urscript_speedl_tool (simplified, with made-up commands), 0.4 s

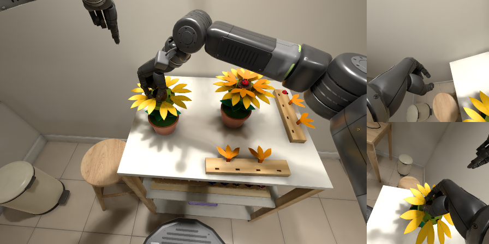R -90 362 374, -5 99 -13, -91 1 42, 2, tips 15 34 124, 16 58 126, 7 43 73, -10 40 64, -21 39 58. L -212 264 544, 0 100 0, 27 0 -96, 8, tips 15 -31 125, 16 -63 125, 7 -44 74, -10 -41 66, -21 -39 59. Base. Head 5 49. Camera 1358, 0 79 61, 100 0 0

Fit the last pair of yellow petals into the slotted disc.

right: speedl(in_tool([-0.003, 0.001, 0.015, 0.00, 0.00, 0.00]), a=5)
right: rq_move(255)
right: set_thumb([0.000, 0.000, 0.000])
right: set_index([0.000, 0.000, 0.000])
right: set_middle([0.000, 0.000, 0.000])
right: set_ring([0.000, 0.000, 0.000])
right: set_little([0.000, 0.000, 0.000])
left: speedl(in_tool([0.000, 0.000, 0.000, 0.00, 0.00, 0.00]), a=5)
left: rq_move(236)
left: set_thumb([0.000, 0.000, 0.000])
left: set_index([0.000, 0.000, 0.000])
left: set_middle([0.000, 0.000, 0.000])
left: set_ring([0.000, 0.000, 0.000])
left: set_little([0.000, 0.000, 0.000])
set_base([0.000, 0.000, 0.000])
set_head([0.00, 0.00])
